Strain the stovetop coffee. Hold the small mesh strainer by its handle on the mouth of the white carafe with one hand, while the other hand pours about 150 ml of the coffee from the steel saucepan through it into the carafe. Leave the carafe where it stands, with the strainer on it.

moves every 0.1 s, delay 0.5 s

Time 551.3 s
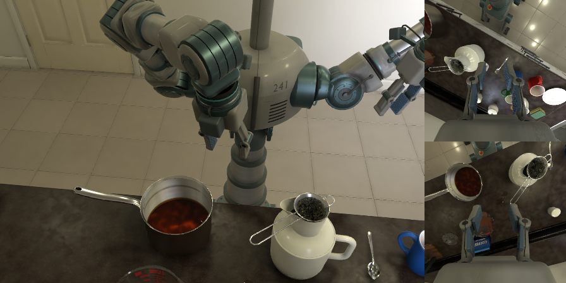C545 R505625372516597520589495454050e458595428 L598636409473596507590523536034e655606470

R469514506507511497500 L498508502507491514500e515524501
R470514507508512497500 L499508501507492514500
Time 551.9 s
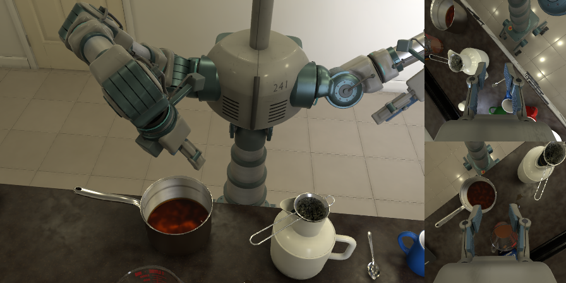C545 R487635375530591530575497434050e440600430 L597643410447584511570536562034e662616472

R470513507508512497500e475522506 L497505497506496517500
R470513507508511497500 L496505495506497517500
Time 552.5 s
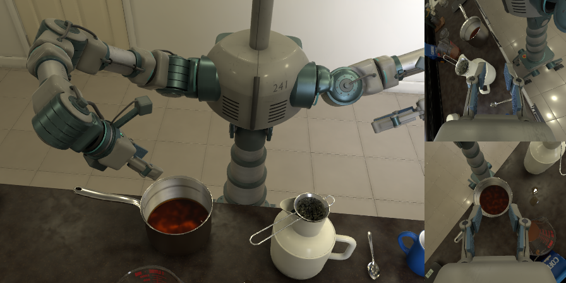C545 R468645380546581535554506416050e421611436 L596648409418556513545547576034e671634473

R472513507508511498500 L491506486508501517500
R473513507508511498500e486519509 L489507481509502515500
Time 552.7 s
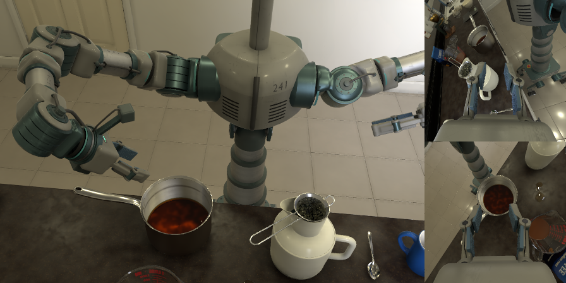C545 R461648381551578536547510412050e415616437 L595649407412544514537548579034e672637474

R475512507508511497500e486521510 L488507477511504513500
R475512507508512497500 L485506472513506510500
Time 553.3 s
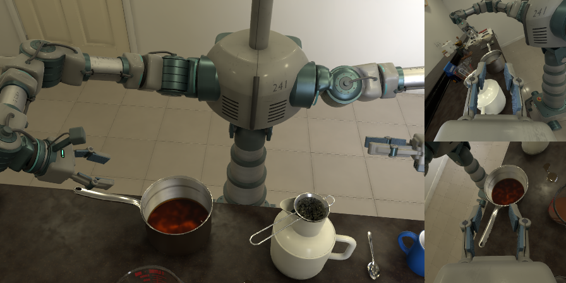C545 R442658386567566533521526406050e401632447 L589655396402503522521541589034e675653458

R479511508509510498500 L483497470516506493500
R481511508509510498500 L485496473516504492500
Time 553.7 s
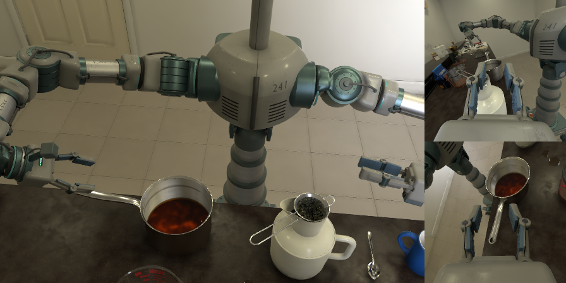C545 R433663388574560530507537407050e397637451 L582657383405493531529524593034e672671439

R484510507510510498500e496513505 L487499479516503491500
R486510507510510498500 L487500481516503492500
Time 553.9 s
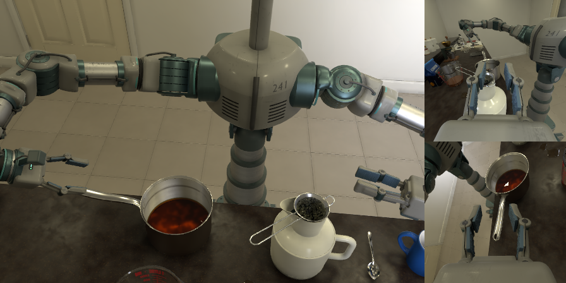C545 R428666389578557527500543410050e395641453 L578657375407493536535511593034e666678428

R487510507510510499500 L486500484516503492500e482493478
R488509507510510498500 L486501486516503492500
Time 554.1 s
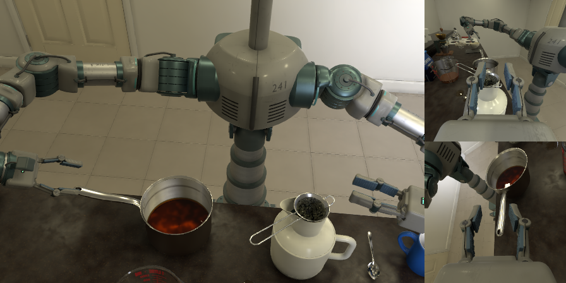C545 R424669391581553525494550413050e394643456 L575657369408494538538497592034e661680420

R490508507510509498500 L486502488515503492500
R491509507510509498500 L485503490516504492500
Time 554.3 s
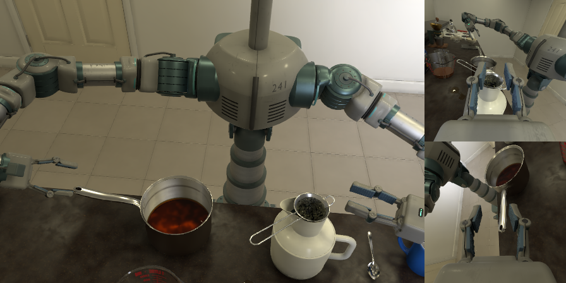C545 R419672392584549521487558419050e392648459 L570657362409496541541479589034e654680410

R492509507511509498500 L484504492516504492500
R493508507511509497500 L484505493516504491500
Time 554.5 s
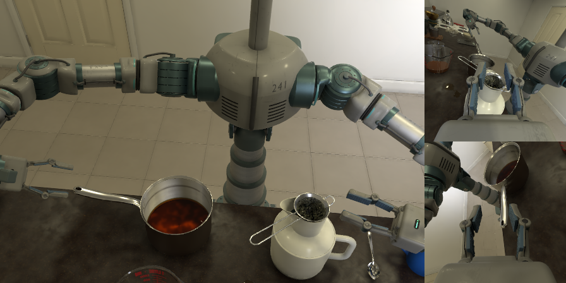C545 R417674393586547519483563424050e392649460 L568657359409496542541469586034e652680408

R495507506511509497500 L484505494515504491500
R496507506511509497500 L483506496515504491500
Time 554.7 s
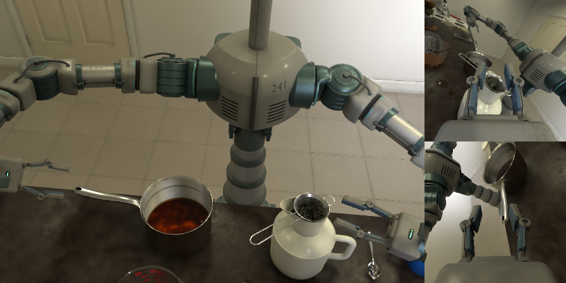C545 R413677395589543515477570432050e391652463 L564658355411497545541453578034e646678402

R497508506511509497500e498511508 L483507497515504491500
R498507507511509497500 L484507498515504491500
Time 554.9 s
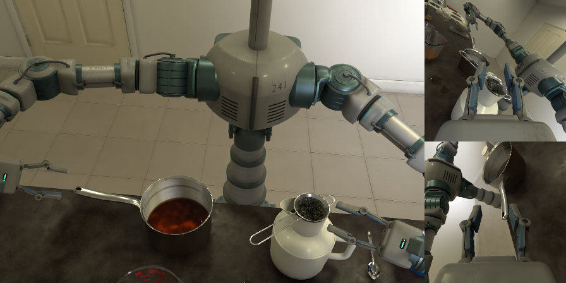C545 R411680396591540513474576440050e390653465 L560659353412497547540441570034e642678399

R498506507511508496500 L485508498515503490500
R500506506511508496500 L485508499515503490500
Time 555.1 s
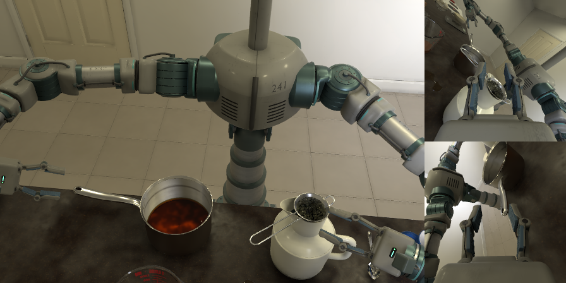C545 R410681397592538510473580447050e390654466 L557660352413497549538433563034e640677397

R501507506511508496500 L485509500515504490500
R502506506511508496500 L486509500515503489500e485494492
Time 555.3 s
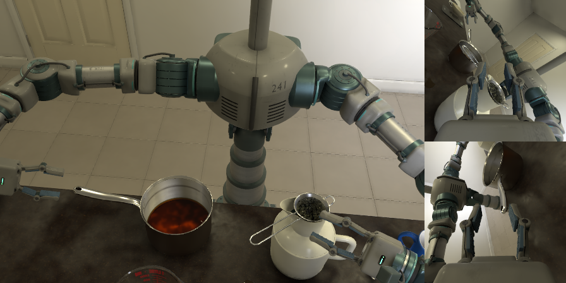C545 R409684398594534506471586458050e389657469 L552662351415497552534421551034e635677393

R502506506510508495500 L486509500514503489500e485494493
R503505507510508495500 L488509500513503489500
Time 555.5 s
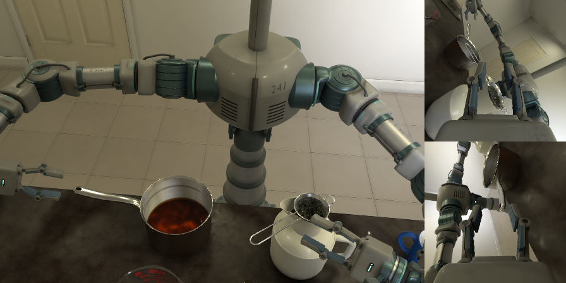C545 R408685399595532503471589465050e389659470 L549664350416497554531415543034e633677392

R504505506510507496500 L489509500513502489500
R504503504508506496500 L492506500510501491500
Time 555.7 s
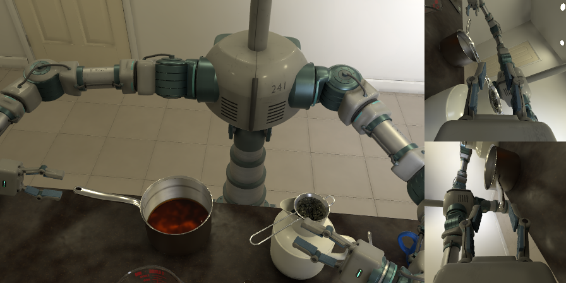C545 R408687400596528500473593475050e389660472 L545666350417497556525408532034e630677390

R503502503506505497500 L495505500507501493500
R503500503 L498502501504500496500
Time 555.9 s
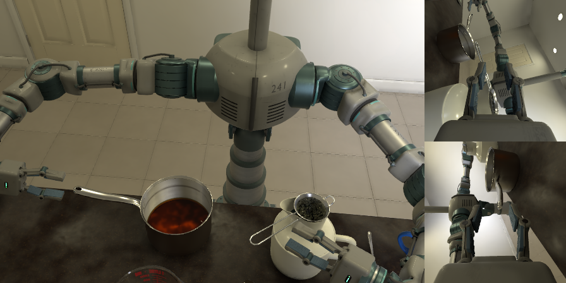C545 R408689401597525496475596484050e389661475 L542668350418498557517404520034e627676389

R502498502501501499500 L500500502502500499500
hold
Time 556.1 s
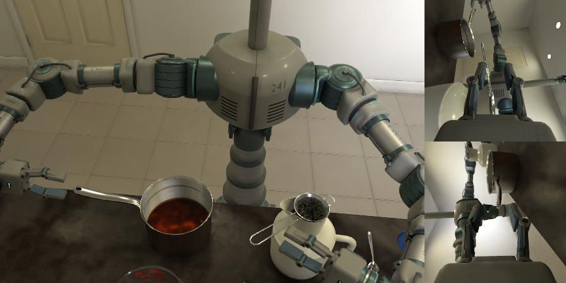C545 R409691403597521492479598495050e389663479 L538671350420499559507401508034e623675387

hold
L501498501
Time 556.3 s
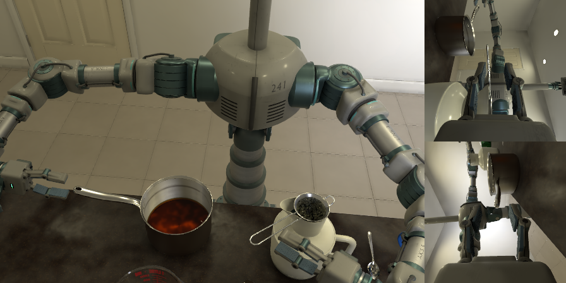C545 R409692403598519489481598500050e389664480 L537672349420500560503400503034e622675387

hold
hold
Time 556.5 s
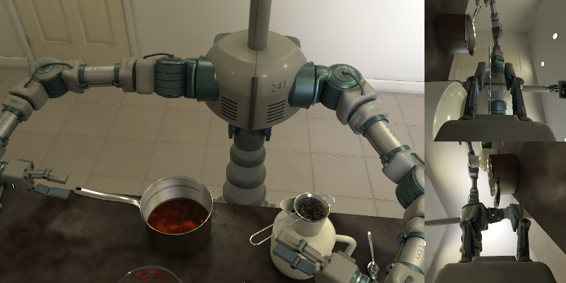C545 R409692404598518488482598502050e389665482 L536673349420500560500400500034e621675386

hold
R502498502 L502498502
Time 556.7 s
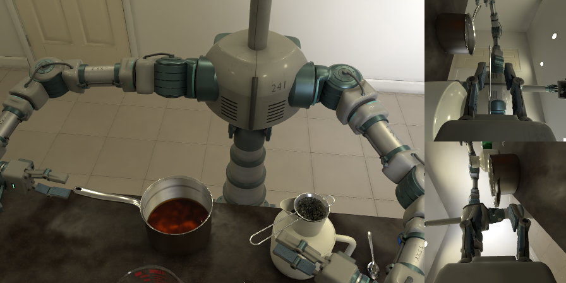C545 R409692404598518488482598502050e389665482 L536673349420500560500400500034e621675386

R503497502 L503497503
R503496502
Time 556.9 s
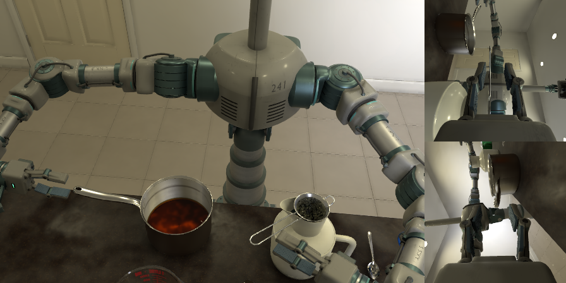C545 R409692404598518488482598502050e389665482 L536673349420500560500400500034e621675386

hold
hold
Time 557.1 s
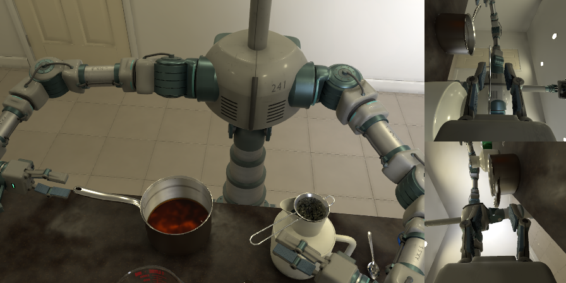C545 R409692404598518488482598502050e389665482 L536673349420500560500400500034e621675386

hold
R508502501500500501492 L498502503500500500494
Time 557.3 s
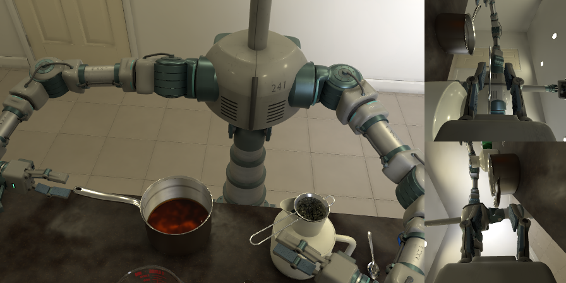C545 R409692404598518488482598502050e389665482 L537673350420500560500400500034e622675386

R516506500 L495504506
R524509499 L492506510
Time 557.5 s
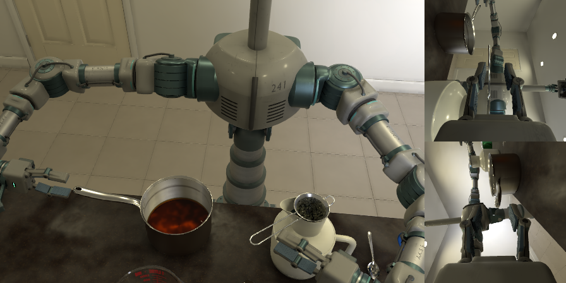C545 R410692404598518488482598502050e389665482 L537673350420500560500400500034e622675386

R530510498 L489506512
R534508498 L486504513
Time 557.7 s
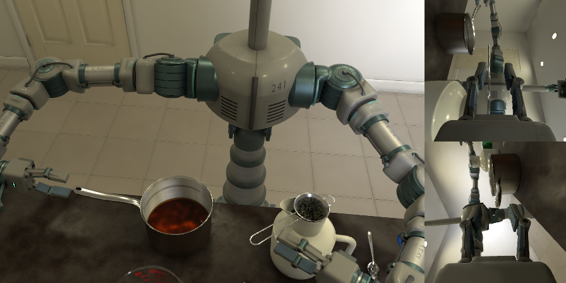C545 R410692404598518488482598502050e389665482 L537673350420500560500400500034e622675386

R534506498 L485500513
R530504499 L487499511
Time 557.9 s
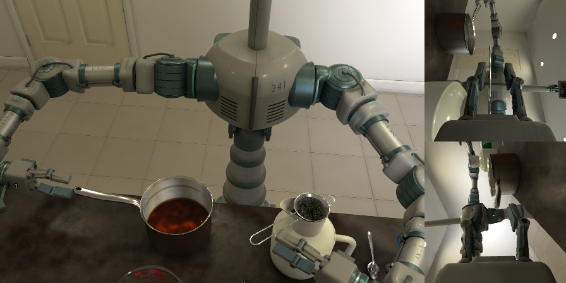C545 R412693404598518488482598502043e389665483 L536674350420500560500400500030e622675387

R524502499 L490499509
R515501499 L495499507500500499500
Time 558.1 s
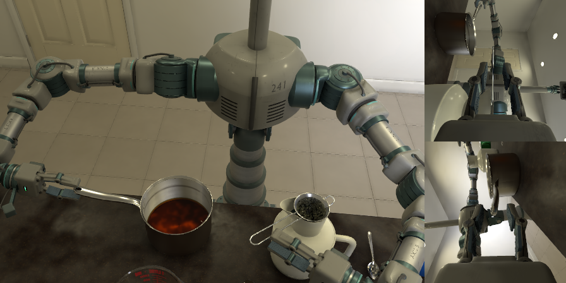C545 R417695403598518488482598502042e389666483 L533675352420500560500400500028e622676387

R508500500 L498498504
hold
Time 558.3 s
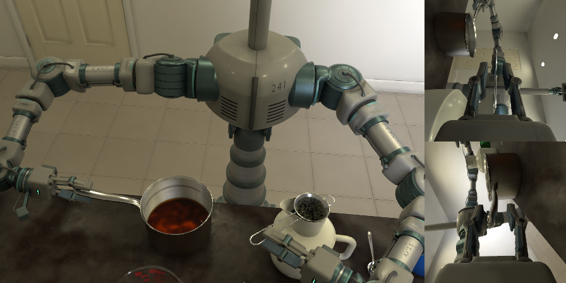C545 R425697402598518488482598502042e389666484 L530676355420500560500400500028e622677387

hold
R501498501500500500460 L502499501500500500472
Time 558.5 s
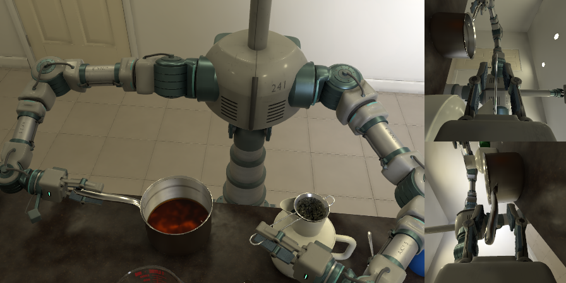C545 R431698402598518488482598502042e389666485 L527676357420500560500400500028e622678387

R501498501500500500460
R501498501500500500460
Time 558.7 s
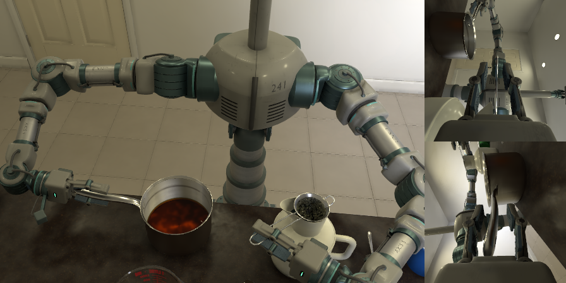C545 R433699401598519488482598502042e389666484 L526676358420500560500400500028e622678387

R501498501500500500469 L501498501
hold
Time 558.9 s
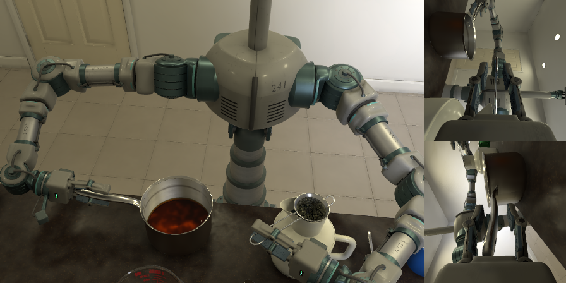C545 R434699401598519488482598502042e389666484 L526676358420500560499400500028e622678387

L501500501499500501500
hold
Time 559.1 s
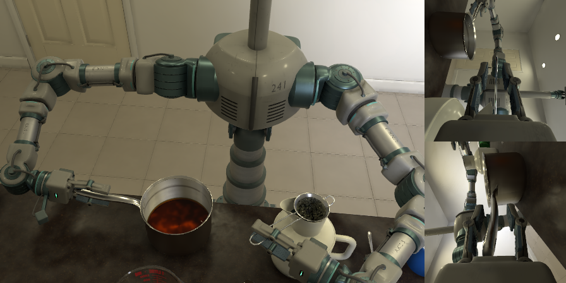C545 R434699401598518488482598502032e389666484 L526676358420500560499400500012e622678387

hold
hold
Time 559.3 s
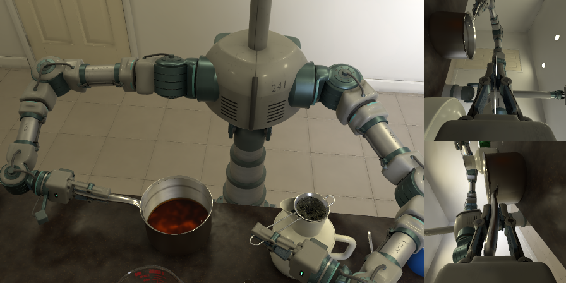C545 R434699401598518488482598502013e389666484 L526676358420500560499400499001e622678387

hold
R501498501
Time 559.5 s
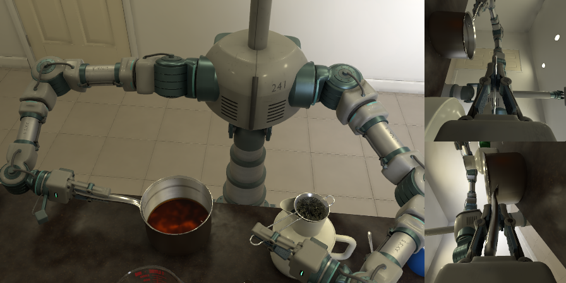C545 R434699401598518488482598502013e389666484 L526676358420501560499400499001e622677387

R501496501 L501499501
R501490501
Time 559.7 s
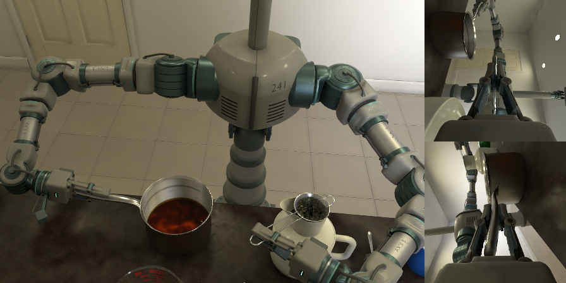C545 R434699401598518488482598502013e389666484 L526676358420501560499400500001e622677387

R501482501
R501471502
